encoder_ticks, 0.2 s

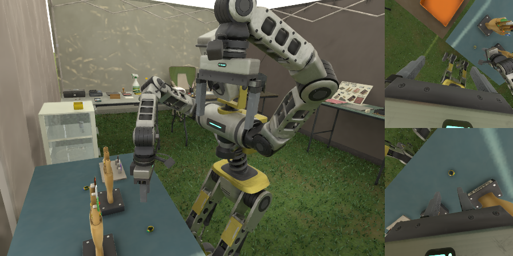R joints 119 -8 -125 71 -47 68 96, 456 65 140, 0 0 -100, 57 82 0, 40. L joints 163 35 -142 65 -42 115 -149, 390 330 478, 0 0 -100, 28 -96 0, 110. Torso joints 360. Base. Camera 716 672 612, -55 -76 -33, -82 57 5
3402,1957,620,2859,1516,2822,3137,40,3901,2442,437,2790,1567,3356,349,110,360,0,0,2048

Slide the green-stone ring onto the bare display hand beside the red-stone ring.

3358,1945,633,2850,1475,2809,3274,40,3901,2443,437,2793,1567,3355,350,110,361,0,0,2048
